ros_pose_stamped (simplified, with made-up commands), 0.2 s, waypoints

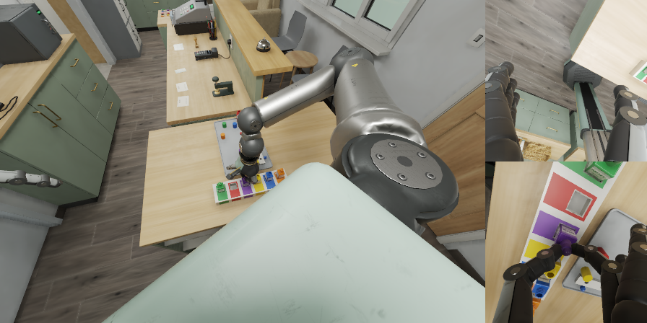R 352 -250 959, 6 3 -100, 99 11 7, 8, tips 0 -13 143, 23 86 142, 0 12 145, -23 78 145. L 490 270 1253, 0 0 -100, 0 -100 0, 126, tips 0 76 145, 23 -74 147, 0 -74 147, -23 -74 147. Base. Head -38 57. Camera 107 -42 1579, 43 -34 -84, -62 -79 0
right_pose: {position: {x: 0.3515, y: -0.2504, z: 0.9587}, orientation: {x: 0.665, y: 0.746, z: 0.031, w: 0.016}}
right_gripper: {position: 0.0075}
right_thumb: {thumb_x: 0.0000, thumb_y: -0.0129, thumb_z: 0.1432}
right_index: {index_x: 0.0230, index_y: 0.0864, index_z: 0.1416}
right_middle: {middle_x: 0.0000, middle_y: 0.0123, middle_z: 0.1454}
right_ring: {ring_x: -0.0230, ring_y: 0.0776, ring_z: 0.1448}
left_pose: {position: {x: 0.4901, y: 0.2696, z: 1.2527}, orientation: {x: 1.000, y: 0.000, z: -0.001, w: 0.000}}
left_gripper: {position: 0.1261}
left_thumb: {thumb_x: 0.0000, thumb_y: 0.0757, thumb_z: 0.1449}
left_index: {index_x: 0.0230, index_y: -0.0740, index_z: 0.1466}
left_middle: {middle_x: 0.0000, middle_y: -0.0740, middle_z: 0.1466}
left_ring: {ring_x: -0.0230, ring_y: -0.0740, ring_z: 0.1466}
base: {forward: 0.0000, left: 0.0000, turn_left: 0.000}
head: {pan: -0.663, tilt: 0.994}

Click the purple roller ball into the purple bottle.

right_pose: {position: {x: 0.3512, y: -0.2505, z: 0.9560}, orientation: {x: 0.666, y: 0.745, z: 0.029, w: 0.013}}
right_gripper: {position: 0.0000}
right_thumb: {thumb_x: 0.0000, thumb_y: -0.0095, thumb_z: 0.1417}
right_index: {index_x: 0.0230, index_y: 0.0870, index_z: 0.1413}
right_middle: {middle_x: 0.0000, middle_y: 0.0048, middle_z: 0.1429}
right_ring: {ring_x: -0.0230, ring_y: 0.0772, ring_z: 0.1450}
left_pose: {position: {x: 0.4910, y: 0.2693, z: 1.2531}, orientation: {x: 1.000, y: 0.000, z: -0.002, w: 0.000}}
base: {forward: 0.0000, left: 0.0002, turn_left: 0.000}
